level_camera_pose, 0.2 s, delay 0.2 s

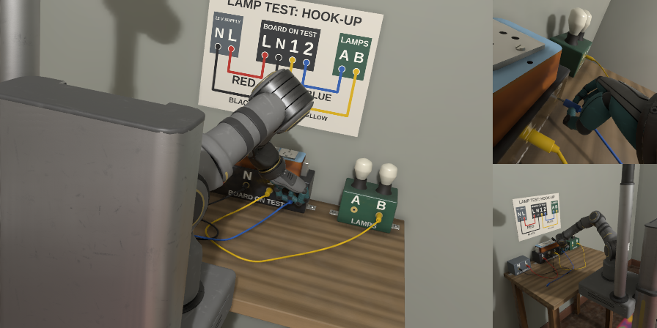R 185 562 1263, 8 91 41, 96 4 -28, 3, tips 15 27 90, 16 47 91, 6 37 53. Base. Camera 596, 5 35 93, 99 -13 0
R546641566508591541596504472003t500500500i500500500m500500500 B500500500

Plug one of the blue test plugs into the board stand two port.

R547640567508591542596504472000t501505498i501495497
